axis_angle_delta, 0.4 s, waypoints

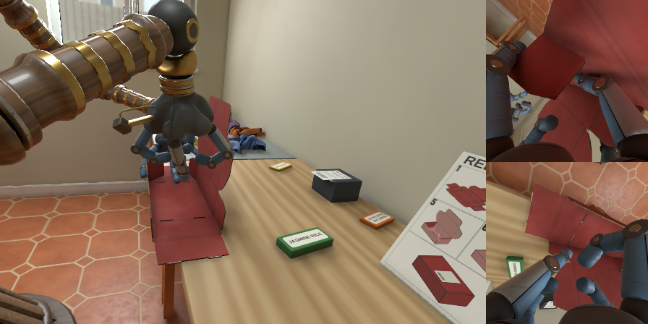R 585 -201 159, 13 22 -97, 33 91 25, 15, tips 0 0 179, 34 0 132, 0 34 132, -34 0 132. L 609 102 48, 3 -86 -50, 0 50 -87, 47, tips 0 33 187, 103 5 180, 0 -34 132, -80 4 179. Base. Camera 495 -755 380, 35 88 -31, 94 -34 10

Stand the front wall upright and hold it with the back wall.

right position: 1.4 -0.5 -1.0; rotation: 0.14 -0.48 0.87 10.4; gripper: 1.4; thumb: 0.0 0.0 0.0; index: 0.0 0.0 0.1; middle: 0.0 0.0 0.1; ring: 0.0 0.0 0.0
left position: 0.0 0.0 -0.4; rotation: -0.06 0.88 0.47 0.2; gripper: 5.3; thumb: 0.0 0.4 0.1; index: -1.0 -0.3 0.2; middle: 0.0 0.0 0.1; ring: 1.2 -0.1 0.0
base: 0.0 0.0 0.0
